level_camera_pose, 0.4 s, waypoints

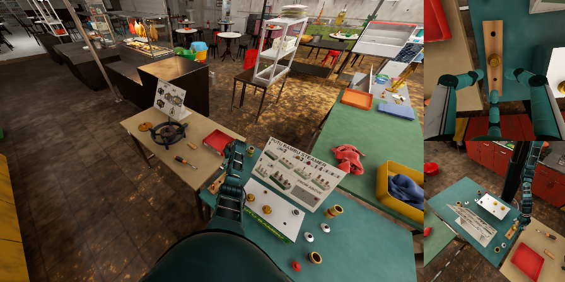R 114 750 529, 0 100 0, 23 0 -97, 46, tips 0 -32 153, 27 16 153, -27 15 153. Base. Camera 909, 0 72 69, 100 0 0
R529687382500600500523500403046t500500500i500500500m500500500 B500500500

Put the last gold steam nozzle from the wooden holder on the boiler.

R529707382500600500523500403046
